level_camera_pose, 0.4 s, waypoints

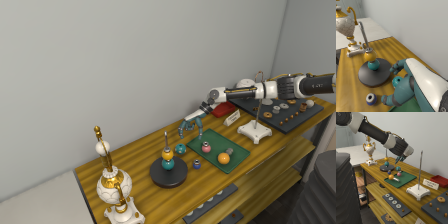R 68 723 808, -11 80 -59, -98 0 18, 68, tips 15 5 124, 24 88 126, 6 88 125, -10 40 65, -21 39 59. Base. Camera 855, -3 58 82, 100 6 0
R517681452489580441402500518068t500500500i500500500m500500500r500500500l500500500 B500500500

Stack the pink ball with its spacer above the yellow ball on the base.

R536694463494580440401501510069l501500499
